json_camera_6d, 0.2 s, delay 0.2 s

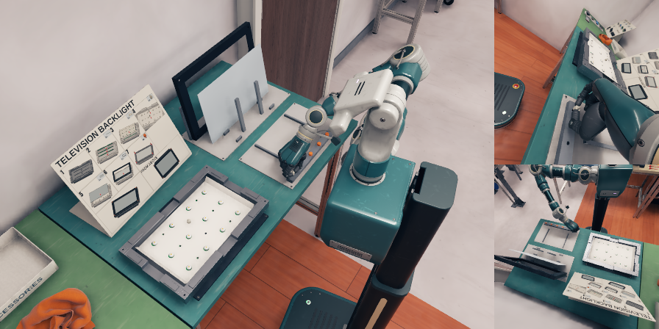R 154 35 1524, -5 70 72, -71 48 -51, 1, tips 18 34 106, 19 57 108, 7 44 65, -10 41 58, -21 41 53. Base. Camera 1205, -1 -65 -76
{"arm": {"position": [0.154, 0.035, 1.524], "rotation": [0.698, 0.538, -0.474, -0.715, 0.476, -0.512], "gripper": 0.001, "thumb": [0.018, 0.034, 0.106], "index": [0.019, 0.057, 0.108], "middle": [0.007, 0.044, 0.065], "ring": [-0.010, 0.041, 0.058], "little": [-0.021, 0.041, 0.053]}, "base": [0.000, 0.000, 0.000]}

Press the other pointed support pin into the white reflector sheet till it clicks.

{"arm": {"position": [0.154, 0.031, 1.519], "rotation": [0.698, 0.537, -0.474, -0.715, 0.475, -0.513], "gripper": 0.000, "thumb": [0.018, 0.036, 0.105], "index": [0.019, 0.054, 0.107], "middle": [0.007, 0.044, 0.067], "ring": [-0.010, 0.042, 0.060], "little": [-0.021, 0.041, 0.054]}, "base": [0.000, 0.000, 0.000]}
